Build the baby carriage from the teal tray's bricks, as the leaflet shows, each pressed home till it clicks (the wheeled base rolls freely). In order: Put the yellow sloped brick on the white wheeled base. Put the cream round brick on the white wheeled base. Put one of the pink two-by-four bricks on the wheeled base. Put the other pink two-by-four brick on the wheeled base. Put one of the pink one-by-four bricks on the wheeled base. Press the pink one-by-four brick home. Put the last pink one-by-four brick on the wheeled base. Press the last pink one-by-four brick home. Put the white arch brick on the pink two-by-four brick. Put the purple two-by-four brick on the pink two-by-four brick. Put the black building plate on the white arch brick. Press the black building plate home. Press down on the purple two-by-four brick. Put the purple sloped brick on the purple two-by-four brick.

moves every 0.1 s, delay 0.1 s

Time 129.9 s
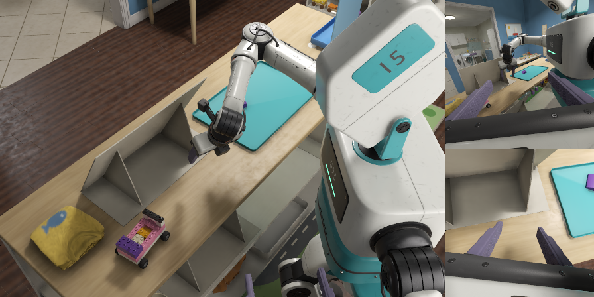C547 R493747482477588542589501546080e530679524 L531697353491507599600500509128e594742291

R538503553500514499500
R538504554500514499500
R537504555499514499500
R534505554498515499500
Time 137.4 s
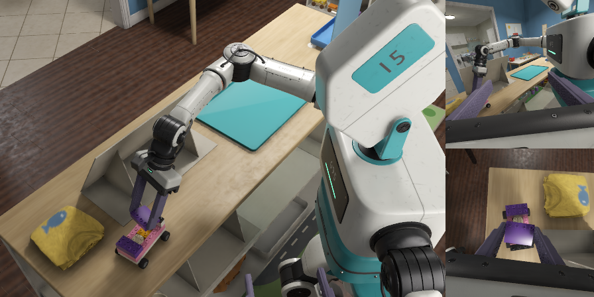C547 R446745411472590468424500565062e510682493 L531698353491507599600500509128e594742291

R481509474499483501500
R491516490499493501500
R496512500
hold
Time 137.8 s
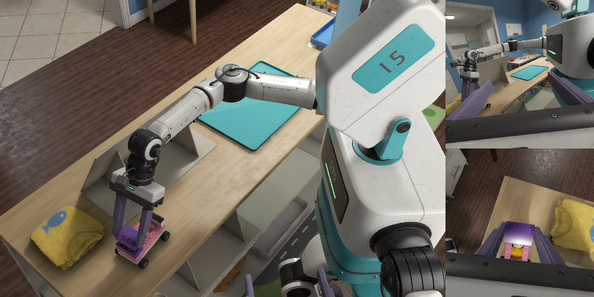C547 R442749404477590463415500552062e508687485 L531698353491507599600500509128e594742291

hold
hold
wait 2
R499500501
hold
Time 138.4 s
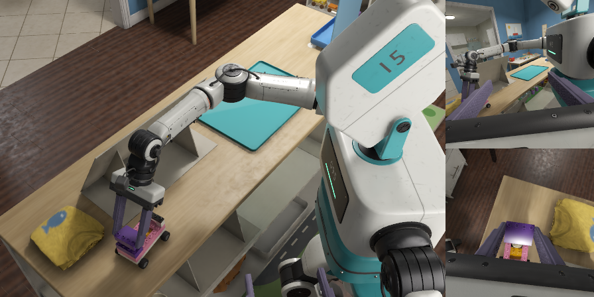C547 R441749404477590463415500552062e508687485 L531698353491507599600500509128e594742291

hold
hold
R499503499
R499507498
R499508499
